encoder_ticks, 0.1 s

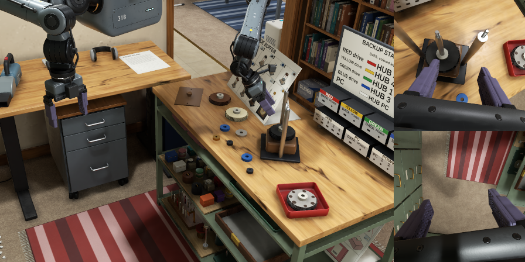R joints 16 110 -20 130 -75 12 125, 300 -463 394, 0 0 -100, 0 100 0, 94. L joints 83 36 -112 101 -73 -48 13, 535 270 225, 51 35 -79, 56 -83 0, 66. Torso joints 673. Base. Camera 1340 -1089 1099, -55 64 -54, 74 67 3
2227,3296,1819,3523,1192,2188,3471,94,2994,2457,769,3202,1216,1504,2192,66,673,0,0,2048

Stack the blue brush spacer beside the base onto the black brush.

2228,3296,1818,3523,1193,2189,3471,94,2922,2388,754,3136,1256,1463,2209,66,673,0,0,2048
